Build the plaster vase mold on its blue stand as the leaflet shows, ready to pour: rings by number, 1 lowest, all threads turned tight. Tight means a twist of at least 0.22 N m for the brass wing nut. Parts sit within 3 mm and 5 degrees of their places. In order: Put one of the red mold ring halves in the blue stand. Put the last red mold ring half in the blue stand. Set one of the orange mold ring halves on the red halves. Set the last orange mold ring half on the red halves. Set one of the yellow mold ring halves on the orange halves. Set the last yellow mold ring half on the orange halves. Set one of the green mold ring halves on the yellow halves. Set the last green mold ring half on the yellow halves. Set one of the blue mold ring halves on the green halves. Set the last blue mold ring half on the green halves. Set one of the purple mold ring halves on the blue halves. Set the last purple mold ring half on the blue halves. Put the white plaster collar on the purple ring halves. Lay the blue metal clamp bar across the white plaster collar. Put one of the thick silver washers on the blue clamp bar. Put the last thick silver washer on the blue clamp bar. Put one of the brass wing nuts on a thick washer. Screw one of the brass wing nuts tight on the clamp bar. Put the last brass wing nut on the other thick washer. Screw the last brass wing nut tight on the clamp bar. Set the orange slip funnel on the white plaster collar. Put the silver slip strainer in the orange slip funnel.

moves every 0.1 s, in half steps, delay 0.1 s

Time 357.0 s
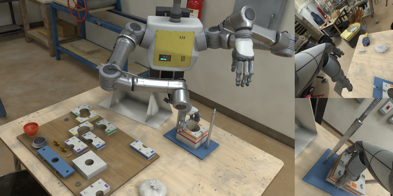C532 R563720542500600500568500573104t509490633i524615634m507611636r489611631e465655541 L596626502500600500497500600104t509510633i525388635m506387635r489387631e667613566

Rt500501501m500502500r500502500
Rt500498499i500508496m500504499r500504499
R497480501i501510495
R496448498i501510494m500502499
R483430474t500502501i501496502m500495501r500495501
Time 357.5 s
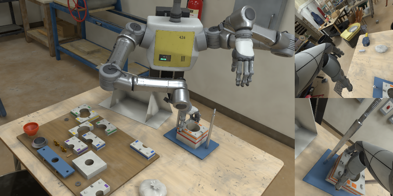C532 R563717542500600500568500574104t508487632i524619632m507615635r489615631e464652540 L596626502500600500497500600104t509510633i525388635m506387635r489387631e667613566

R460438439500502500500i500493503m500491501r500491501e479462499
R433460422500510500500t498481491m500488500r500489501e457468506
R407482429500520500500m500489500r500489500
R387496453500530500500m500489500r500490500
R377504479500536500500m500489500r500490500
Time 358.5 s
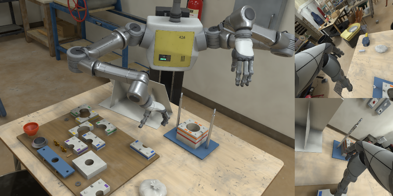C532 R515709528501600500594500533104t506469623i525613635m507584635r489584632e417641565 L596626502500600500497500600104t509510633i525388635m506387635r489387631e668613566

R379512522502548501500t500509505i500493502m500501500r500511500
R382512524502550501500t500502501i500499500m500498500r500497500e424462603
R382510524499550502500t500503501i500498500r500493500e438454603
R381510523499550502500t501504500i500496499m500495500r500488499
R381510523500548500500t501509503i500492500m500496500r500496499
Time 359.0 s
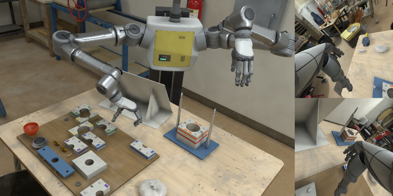C532 R483712533500600500599500489103t507474626i524608636m507579635r489581632e397630594 L596626502500600500497500600104t509510633i525388635m506387635r489387631e667613566

R381512523500546500500t501511505i500490500r500496500
R379512522500546500500t501510505i500490500
R378512524502544501500t501510505i500490500
R376510523501540503500t501510503i500490500
R378514524499536502500t502511502i500490500
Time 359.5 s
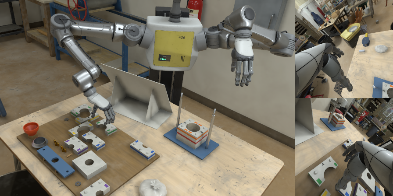C532 R450715539501600500586499449078t509489633i524592635m506576635r489576632e392617617 L596626502500600500497500600104t509510633i525388635m506387635r489387631e667613566

R379520522499532502500t501509500i500489500
R400530519501522503500t501509500i500489500
R434544513502512501500t501509500i500495500
R470540508t502510500i500495500
R489520504499502502500t502510500
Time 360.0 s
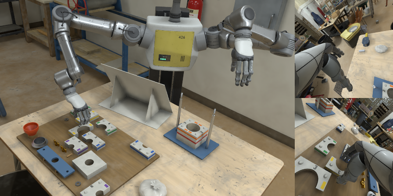C532 R426723544501600500573500432055t511505634i524578635m506576635r489576632e392615622 L596626502500600500497500600104t509510633i525388635m506387635r489387631e667613566

Rt502511500
Rt502511500
Rt502511500
Rt501506500
Rt501505500
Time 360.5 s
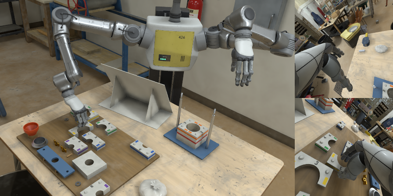C532 R425725544500600500573500432037t514522634i524575635m506576635r489576632e392615622 L596626502500600500497500600104t509510633i525388635m506387635r489387631e667613566

R504498500t500506499i500496499m500498499
Rt500501500i501500500m500499500
Rt500501500m500501500
Rt500499500m500501500
Ri500501500
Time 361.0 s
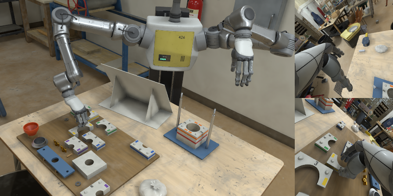C532 R425725544500600500573500432033t515526634i525575635m507576635r489576632e392615622 L596626502500600500497500600104t509510633i525388635m506387635r489387631e667613566

R501502503
R501516503
R501532503
R501538503
R501534503500500500500e500522478
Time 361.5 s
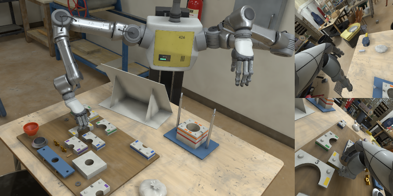C532 R425731544500600500573500432034t515526634i525575635m506576635r489576632e391619620 L596626502500600500497500600104t509510633i525388635m506387635r489387631e667613566

R501518503
hold
R501498503
Ri500498500m500499500r500498500
Rt501504500i500495500m500496500r500494500
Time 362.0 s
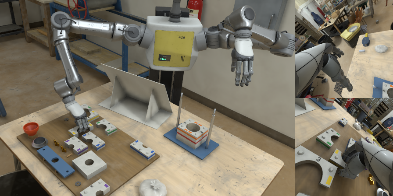C532 R425733544500600500573500432033t515526634i525575635m506575635r489576632e391620618 L596626502500600500497500600104t509510633i525388635m506387635r489387631e667613566

hold
Ri500495500m500496500r500494500
Rt500503500i500495500m500496500r500497500
R501498503i500495500m500496501r500500499
Rt500498500i500500499m500496500
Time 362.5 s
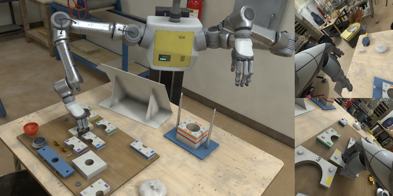C532 R425733544500600500573500432024t515529634i525569636m506569635r489570632e391620618 L596626502500600500497500600104t509510633i525388635m506387635r489387631e667613566

Ri499501499m500495500r500501500
Rm500495500
Rm500495500
Ri500501500m500495500
Rm500495500
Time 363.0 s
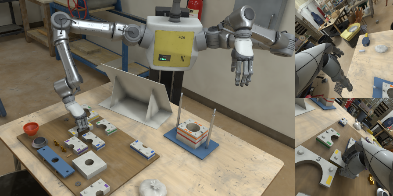C532 R425733544500600500573500432022t515527634i524570635m506562636r489571632e391620618 L596626502500600500497500600104t509510633i525388635m506387635r489387631e667613566

Rm500497500
Rt501508499i500497500m500499499r500498499
Rt501514497i500493499m500497498
Rt501509498i500496499m500498498
Rt500508498i500496499m500496498
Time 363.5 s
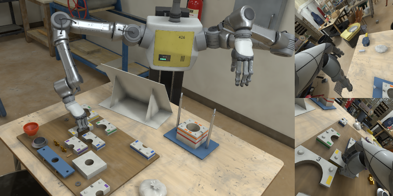C532 R425734544500600500573500432017t515531634i524568635m506560635r489569631e391620618 L596626502500600500497500600104t509510633i525388635m506387635r489387631e667613566

Rt500510498
Rt500512497i499494498m499495498r500499500
Rt500512497
Rt501514497i499492498m499493498
R504492502t501514497r500498500
R508464502t500514496
R520436501500496500500t500514496m500494497
R557430496500486500500t500515496r500498499
R599446492500478500500t501517495i499491497m500493496r500497499
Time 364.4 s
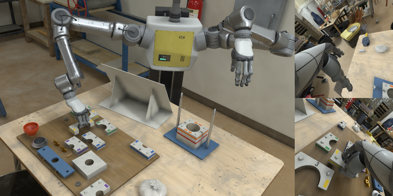C532 R430724543500600500576500435017t515530634i524568635m506559636r489568631e392615621 L596626502500600500497500600104t509510633i525388635m506387635r489387631e667613566

R622464490500470500500t501519494i499490497
R628474488500464500500t501520494
R628480488500460500500t501520494
R629480490499458497500t501520494
R629480490499454497500t501520494
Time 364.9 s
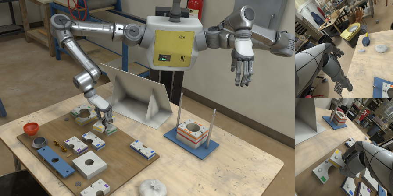C532 R463717540499600500593501463017t515531634i524568635m507559635r489568631e393624608 L596626502500600500497500600104t509510633i525388635m506387635r489387631e667613566

R629478490501452498500t501520494e529546403
R625480489500452500500t500520494e538546396
R622480490498452499500t500520494e551546393
R623480492500450500500t500520494e562540388
R624478490501450498500t500520494
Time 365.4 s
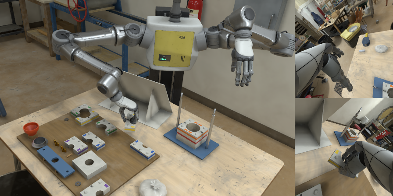C532 R495712537499600500600501507017t515531634i524568635m507559635r489568631e404635582 L596626502500600500497500600104t509510633i525388635m506387635r489387631e667613566

R622480490501452498500t500520494
R624480490498452499500t500520494
R625480489498454499500t500520494e609520397
R627480489500456500500t500520494
R627478489500458500500t500520494
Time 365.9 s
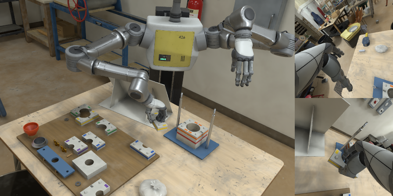C532 R528708533499600500588500548017t515531634i524567635m507559635r489568631e430642554 L596626502500600500497500600104t509510633i525388635m506387635r489387631e667613566

R627478489498460499500t500520494
R626482491499466497500t500520494
R619488492498472499500t500520494e631506452
R594504494498480499500t500520494e606506468
R562518496498490499500t500520494
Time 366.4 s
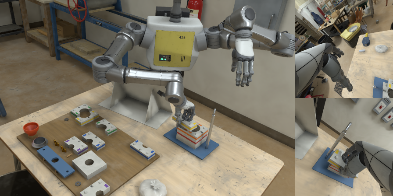C532 R559705530499600500570500572017t515531634i524567635m507559635r489568631e463645539 L597626502500600500497500600104t509510633i525388635m506387635r489387631e667613566

R527518499t499520494
R506504501499500497500t499520494
R497498501t499520494
Rt499520494
Rt499520494
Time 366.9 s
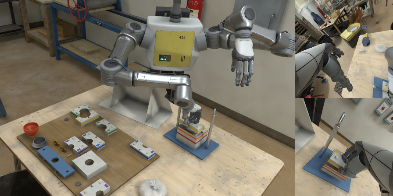C532 R563708530500600500569500573017t515531634i524567635m507559635r489568631e467647539 L596626502500600500497500600104t509510633i525388635m506387635r489387631e667613566

Rt499520494
R495498502t499520494
Rt499520494
Rt499520494
Rt499520494
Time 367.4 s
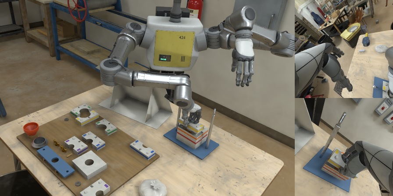C532 R563708530500600500569500573017t515531634i524567635m507559635r489568631e467647539 L597626502500600500497500600104t509510633i525388635m506387635r489387631e667613566

Rt499520494
Rt499520494
R497502501498498499500t499520494
R497512501499496497500t498520494
R498518504499494497500t498520494
R498516504t498520494m500494497
R499514502t498520494
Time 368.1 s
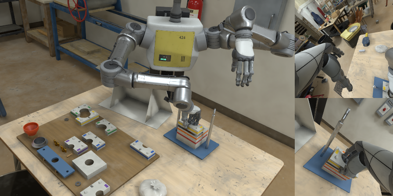C532 R563711530501600500567499575017t515531634i524567635m507559635r489568631e467649539 L596626502500600500497500600104t509510633i525388635m506387635r489387631e667613566

R499514502t498520494
R498510504t498520494
R498504504t498520494
Rt498520494
Rt498520494
Rt498520494
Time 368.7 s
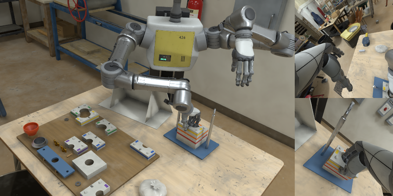C532 R563713530502600499567499575018t515529634i525568635m507560636r489568631e468651539 L596626502500600500497500600104t509510633i525388635m506387635r489387631e667613566

Rt499510498i500495499m499497499r500499500
Rt500501500i500499500m500499500r500499500
Rt500499500i500501500m500501500r500501500
hold
R497500501t500500499i500501500m500501500r500502500
Rt500499500i500501500m500502500r500502500
Rt499496500i500505500m500506500r500505500
Rt499493500i500510500m500511500r500507500
Rt499495500i500507500m500513500r500505500
